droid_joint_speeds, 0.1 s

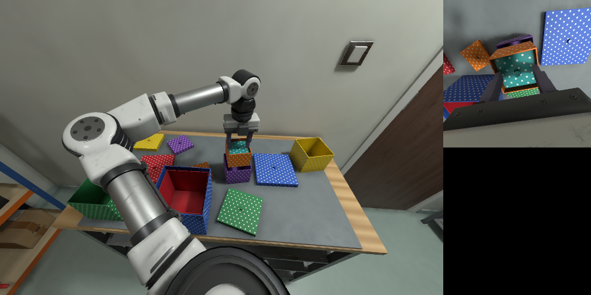R joints -55 107 80 110 71 94 -68, 688 -22 190, 0 1 -100, 18 -98 -1, 60. Torso joints 612. Base. Camera 252 6 588, 72 6 -69, 8 -100 0

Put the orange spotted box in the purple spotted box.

[0.00, -0.10, 0.12, 0.05, 0.08, -0.10, -0.02, 0.41, 0.000, 0.000, 0.000, 0.00]
